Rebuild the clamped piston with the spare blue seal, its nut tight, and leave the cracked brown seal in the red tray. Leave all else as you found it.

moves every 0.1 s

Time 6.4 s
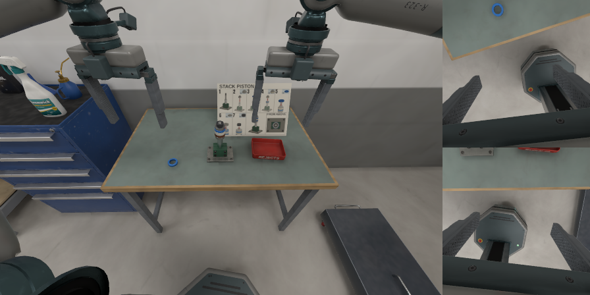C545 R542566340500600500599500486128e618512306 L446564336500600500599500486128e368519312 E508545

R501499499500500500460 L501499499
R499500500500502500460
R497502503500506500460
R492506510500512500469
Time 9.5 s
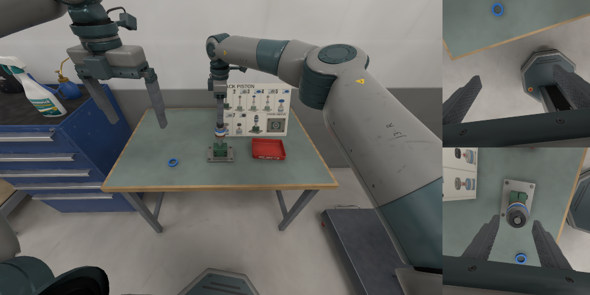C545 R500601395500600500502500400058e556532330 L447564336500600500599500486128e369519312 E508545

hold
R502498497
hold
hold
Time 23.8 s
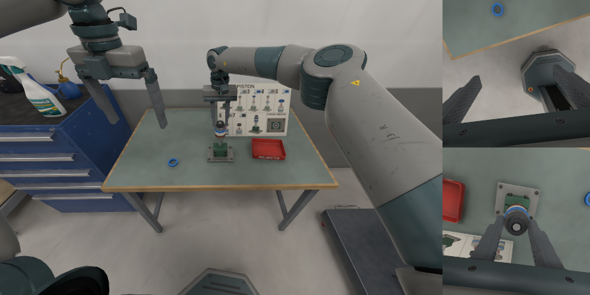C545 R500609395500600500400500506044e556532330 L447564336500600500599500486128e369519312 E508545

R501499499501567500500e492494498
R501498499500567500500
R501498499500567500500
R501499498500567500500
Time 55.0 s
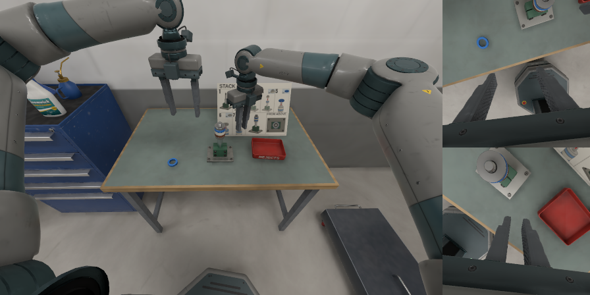C545 R523606384500600500585500553020e588536328 L471575363500600500599500486072e394521332 E508545

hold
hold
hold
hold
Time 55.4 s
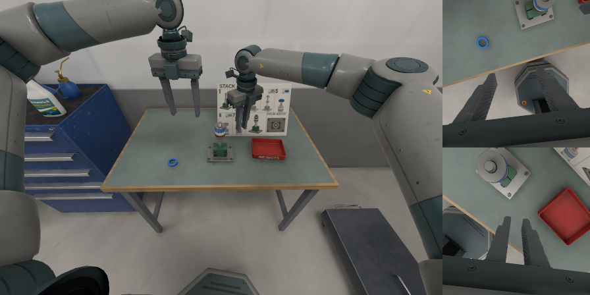C545 R523606384500600500585500553020e588536328 L471575363500600500599500486072e394521332 E508545

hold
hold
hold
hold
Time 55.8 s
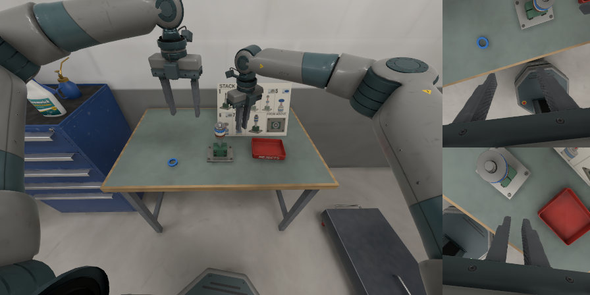C545 R523606384500600500585500553020e588536328 L471575363500600500599500486072e394521332 E508545

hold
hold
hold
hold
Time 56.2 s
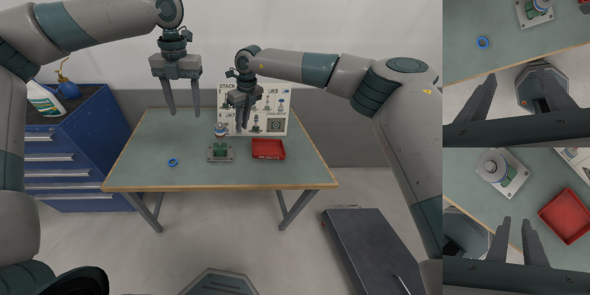C545 R523606384500600500585500553020e588536328 L471575363500600500599500486072e394521332 E508545

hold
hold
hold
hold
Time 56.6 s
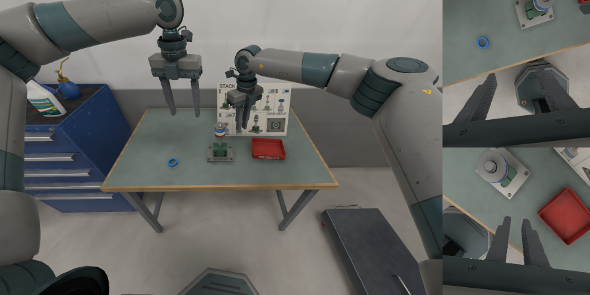C545 R523606384500600500585500553020e588536328 L471575363500600500599500486072e394521332 E508545

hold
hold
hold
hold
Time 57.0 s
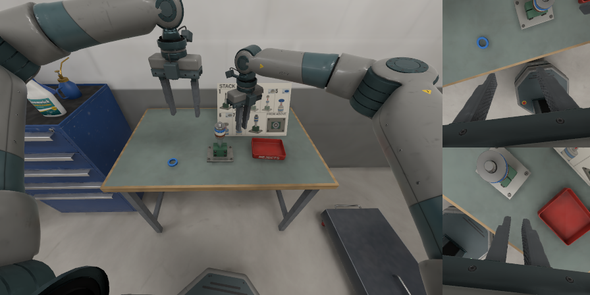C545 R523606384500600500585500553020e588536328 L471575363500600500599500486072e394521332 E508545

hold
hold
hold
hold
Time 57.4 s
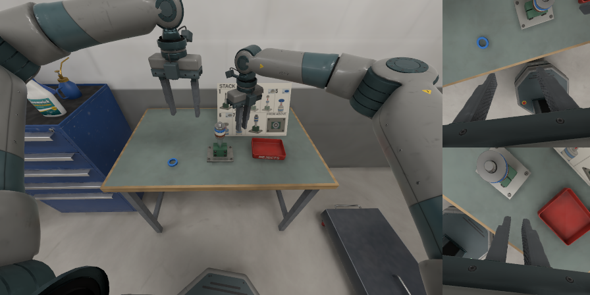C545 R523606384500600500585500553020e588536328 L471575363500600500599500486072e394521332 E508545

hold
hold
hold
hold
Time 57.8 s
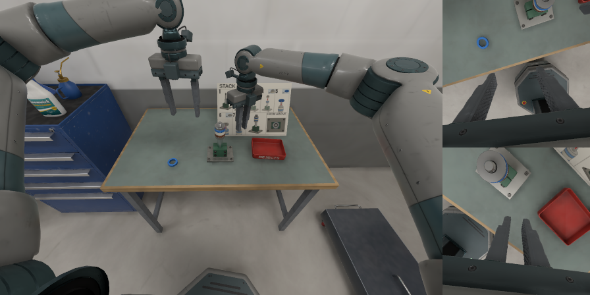C545 R523606384500600500585500553020e588536328 L471575363500600500599500486072e394521332 E508545

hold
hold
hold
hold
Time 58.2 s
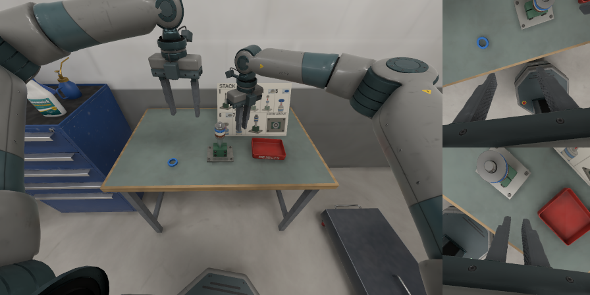C545 R523606384500600500585500553020e588536328 L471575363500600500599500486072e394521332 E508545

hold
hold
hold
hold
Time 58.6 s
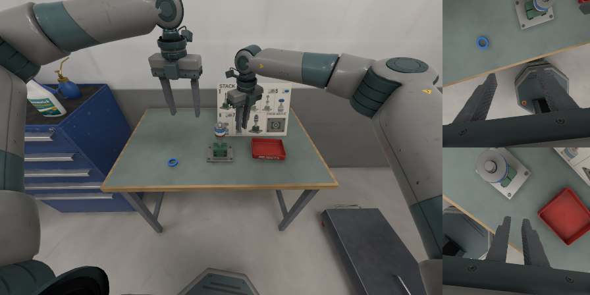C545 R523606384500600500585500553020e588536328 L471575363500600500599500486072e394521332 E508545

hold
hold
hold
E492510
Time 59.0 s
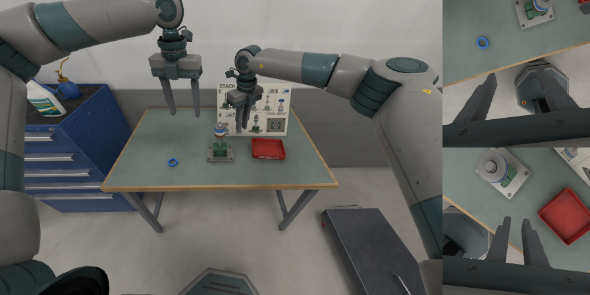C545 R523606384500600500585500553020e588536328 L471575363500600500599500486072e394521332 E508545

E471534
E447564
E430585
E430585
